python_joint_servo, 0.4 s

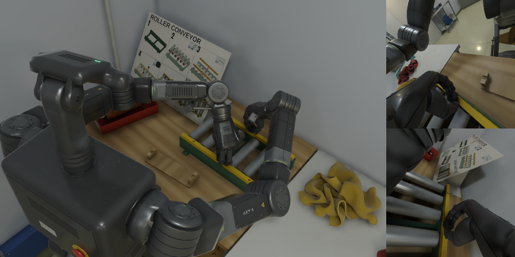R joints 61 20 -34 62 65 -79 -40, 622 -144 80, 0 -1 -100, 49 87 0, 19, tips 14 30 124, 24 66 126, 6 63 125, -10 41 57, -22 40 52. L joints 80 1 -82 60 110 -79 -75, 446 -112 81, 1 1 -100, 64 77 1, 27, tips 16 -27 124, 24 -68 126, 6 -70 125, -10 -43 56, -22 -42 51. Torso joints 277. Base. Camera -247 -435 1026, 58 36 -73, 54 -84 1
right.servo_j([1.061, 0.345, -0.597, 1.085, 1.126, -1.375, -0.705])
right.gripper.move(0.019)
right.move_thumb(0.014, 0.030, 0.124)
right.move_index(0.024, 0.066, 0.126)
right.move_middle(0.006, 0.063, 0.125)
right.move_ring(-0.010, 0.041, 0.057)
right.move_little(-0.022, 0.040, 0.052)
left.servo_j([1.395, 0.010, -1.434, 1.045, 1.915, -1.374, -1.304])
left.gripper.move(0.027)
left.move_thumb(0.016, -0.027, 0.124)
left.move_index(0.024, -0.068, 0.126)
left.move_middle(0.006, -0.070, 0.125)
left.move_ring(-0.010, -0.043, 0.056)
left.move_little(-0.022, -0.042, 0.051)
torso.move(0.277)
base.move(0.000, 0.000, 0.000)

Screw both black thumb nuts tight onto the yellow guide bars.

right.servo_j([0.936, 0.358, -0.629, 1.421, 0.590, -1.357, 0.265])
right.gripper.move(0.005)
right.move_thumb(0.019, 0.054, 0.115)
right.move_index(0.022, 0.051, 0.121)
right.move_middle(0.006, 0.053, 0.120)
right.move_ring(-0.010, 0.043, 0.056)
right.move_little(-0.022, 0.041, 0.051)
left.servo_j([1.486, 0.228, -1.627, 1.509, 1.597, -0.850, -0.270])
left.gripper.move(0.030)
left.move_thumb(0.016, -0.024, 0.124)
left.move_index(0.024, -0.069, 0.126)
left.move_ring(-0.010, -0.043, 0.058)
left.move_little(-0.022, -0.041, 0.052)
